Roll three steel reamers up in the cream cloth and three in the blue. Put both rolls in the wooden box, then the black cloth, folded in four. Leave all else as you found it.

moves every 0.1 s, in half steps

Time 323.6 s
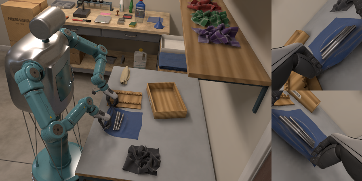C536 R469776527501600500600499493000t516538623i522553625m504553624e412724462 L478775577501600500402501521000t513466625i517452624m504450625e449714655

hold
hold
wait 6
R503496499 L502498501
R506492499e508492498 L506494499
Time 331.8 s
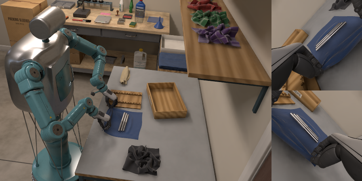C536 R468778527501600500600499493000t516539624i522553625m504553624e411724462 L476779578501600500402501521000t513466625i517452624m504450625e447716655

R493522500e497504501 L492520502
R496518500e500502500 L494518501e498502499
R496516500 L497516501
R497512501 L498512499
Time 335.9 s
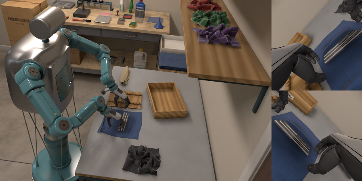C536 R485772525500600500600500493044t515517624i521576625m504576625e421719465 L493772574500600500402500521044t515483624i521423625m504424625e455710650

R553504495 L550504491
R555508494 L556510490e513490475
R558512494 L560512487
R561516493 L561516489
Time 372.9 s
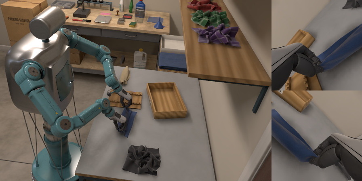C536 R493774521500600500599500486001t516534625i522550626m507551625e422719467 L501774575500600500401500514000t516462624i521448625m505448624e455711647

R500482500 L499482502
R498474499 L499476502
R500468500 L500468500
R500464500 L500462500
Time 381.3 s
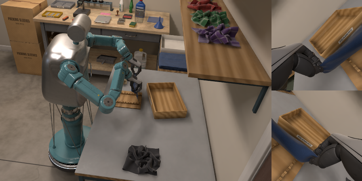C536 R517750591500600500600500499001t516534625i522551626m507551625e473730526 L518750645500600500400500500000t516462624i521448625m505448624e477718715

R505500496 L504498498
R510500492500498500500 L507498493500498500500
R521498485 L516500486
R529498480501496498500 L522500480501496498500
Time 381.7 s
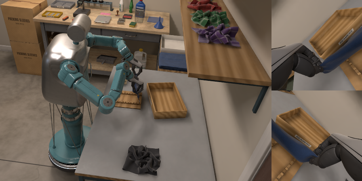C536 R520750589500600500600500500001t516534625i522551626m507551625e473729525 L520751644500600500400500500000t516462624i521448625m505448624e478718713

R536500475499494497500 L528500477499494497500
R543502472499494497500 L533500473499494497500
R549500469501494498500 L537500471499494497500
R552500469502492497500 L541500469499494497500
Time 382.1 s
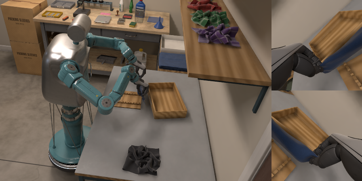C536 R530751583501600500600499505001t516534625i522551626m507551625e471728522 L528751637501600500400501494000t516461624i521448625m505448624e482718706

R555500468500494496500 L543500468500494496500
R557500469500494496500 L544500471500494496500
R558500475500494496500 L544500475500496496500
R556502478501494494500 L544502478499496494500
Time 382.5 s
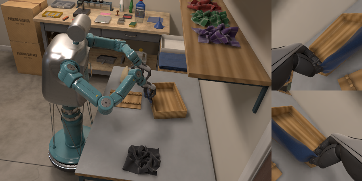C536 R541751577503600500600497509001t516535625i522551626m507551625e471727521 L536751632503600501400503491000t516461624i521448625m505448624e485718697

R550502484 L543502484499496494500
R546504491501498494500 L540502492499498494500e506492483
R542506498500500493500 L539506498500500493500e505492489
R539514501500500493500 L537512502501500491500
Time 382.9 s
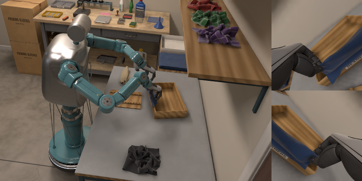C536 R552753575508600500599492510001t516535625i522551626m507551625e473727523 L546753629508600501401508489000t516461624i521448625m505448624e486717692

R538520503501500491500 L536520503501500491500
R536526503501500491500 L536526506501500491500
R535528505501500491500e502508513 L535528508501500491500
R532526506501500491500e503506511 L534528507501500491500
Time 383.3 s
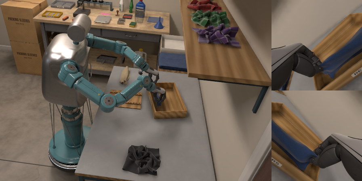C536 R560759576513599501599487510001t516535625i522551626m507551625e474728527 L554759630514599502402514489000t516461624i521448625m505448624e486719690

R530524505501500491500 L530528505500500493500
R528526503503500492500 L528528503500500493500
R527526502503500492500 L527526505500500493500
R525522501501500494500 L526522504500502493500
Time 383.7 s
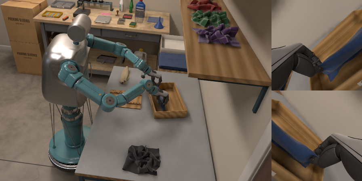C536 R567765577518598502598482510001t516535625i522551626m507551625e475730530 L561765631518598502402518489000t516461624i521448625m505448624e485721688

R520518503500500496500 L520518503
R512512500500500496500 L512512503500500496500
R504504500 L506506501
hold
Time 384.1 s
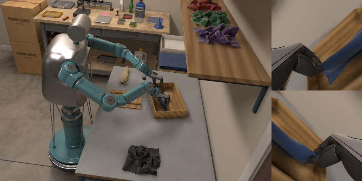C536 R569767577520598502597480510001t516535625i522551626m507551625e475731532 L563767631520598502403520489000t516461624i521448625m505448624e485723687

R500498500
hold
hold
hold
R503500499 L503500502
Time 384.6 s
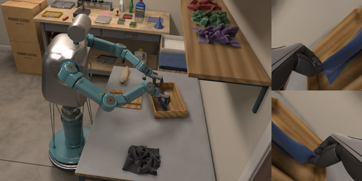C536 R569767577520598502597479510001t516535625i522551626m507551625e475731532 L563767631520598502403521489000t516461624i521448625m505448624e485723687

R509502501 L510502504
R516506501499500497500 L515506502499500497500
R521508501500500496500 L520508503500500496500
R520510503500498496500 L520512503500500496500
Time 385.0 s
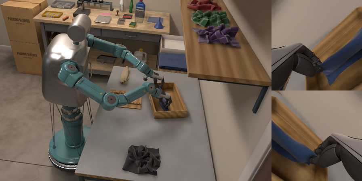C536 R572769577522598502597478510001t516535625i522551626m507551625e477731535 L567769632522598503403522489000t516461624i521448625m505448624e485723685

R520512503500500496500 L520512503500500496500
R518512502500500496500 L518512502500500496500
R515512502500500496500 L515514502500500496500
R512512500500500496500 L512516503500500496500
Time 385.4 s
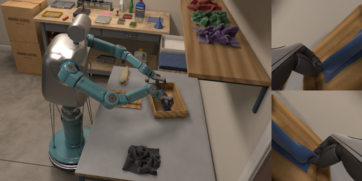C536 R576772578524597502596476510001t516535625i522551626m507551625e478732538 L570771632524597503404524489000t516461624i521448625m505448624e485724682

R511516502500500496500 L511516502500500496500
R511516502500500496500 L511516502
R509514501 L509516501
R509514501 L509516501501500498500
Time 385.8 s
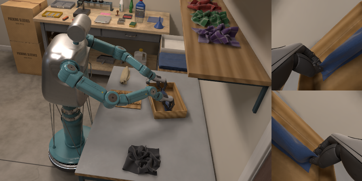C536 R579775578527596502596473510001t516535625i522551626m507551625e478733541 L573775632526596503404526490000t516461624i521448625m505448624e485726680

R507516500 L508516503
R506516501 L506516501
R506516501 L506518501
R504514500 L504516500
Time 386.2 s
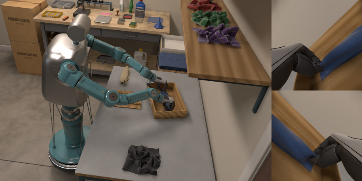C536 R580779578527596503596473510001t516535625i522551626m507551625e478733544 L574778632527596503404527490000t516461624i522448625m505448625e484727677

R504510500 L503514502
L502512501
R502502501
hold
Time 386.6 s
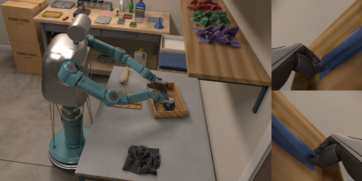C536 R581780578527596502596473510001t516535625i522551626m507551625e479733545 L575780633527596503404527490000t516461624i521448625m505448625e484727677

hold
R501502498t503532485i497480490m498491495 Lt503472487i498518492m500506496
Rt500513495i499498498m498503499 Lt501491496i499501498m499494500
Rt499490500i500518501m498519501 Lt500514501i500483501m499480501
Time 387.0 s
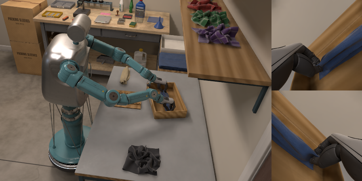C536 R581780578527596503596473510001t516535625i522551626m506552625e479733545 L575780633527596503404527490000t515461624i521448625m505448624e484727677

Rt499481500i499522500m498523500 Lt500523501i500480500m499477501
Rt499478500i499520499m499519500 Lt500525501i500478500m500482501
Rt500488500i500512499 Lt500514500i500489500m500492500
Rt500493499i500505499m500503500 Lt500509500m500498500
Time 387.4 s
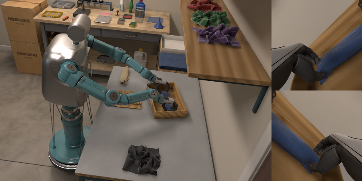C536 R581780578527596503596473510042t515518624i521575626m504576625e479733545 L575780633527596503404527490042t516480624i521424625m504424626e484727676

Ri500501500 Lt499507500
Rt500496500
hold
L498502499t499506500
L500500500
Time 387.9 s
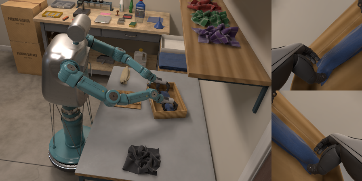C536 R581780578527596503596473510044t515517624i521576626m504577625e479733545 L575780633527596503404527490045t515483624i521423626m504423625e484727676

R500500500
Rt499497501 L499500502
L499498502
R499500497 Lt499502501
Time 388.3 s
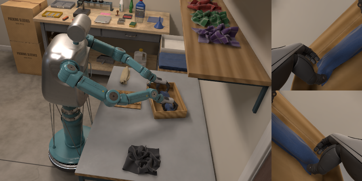C536 R581780578527596503596473510045t515516624i521576626m504577625e479733545 L575779633527596503404527490048t515486624i521423626m504423625e484727677

R500500496 L501498503t500501501
R501500494t500499500 L500498504t500499501
R503498492 L500498507e501492510
R501496491 L499498509t500498500
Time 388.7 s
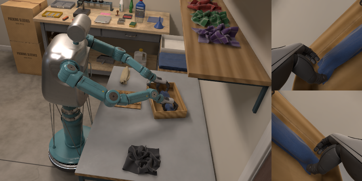C536 R581780577527596502596473510046t515516625i521576626m504577625e479733544 L575779634527596503404527490048t515486625i521423626m504423625e484727678

R501494491t499500500 L499494506t500497500
R500490493t500501500 L497490508
R500484493t500502500 L499484509
R500478493 L499480509
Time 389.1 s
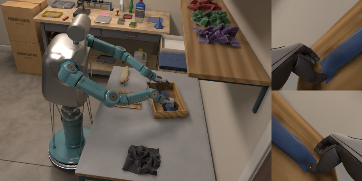C536 R581777575527596502596473510045t515516625i521576626m504577625e478732542 L575777636527596503404527490045t515483625i521423626m504423625e484726681

R497472493 L495474504
R495466497501500503500 L492468502499500502500
R491460499500500504500 L488460500499500506500
R486452500500500507500 L487454499499500509500
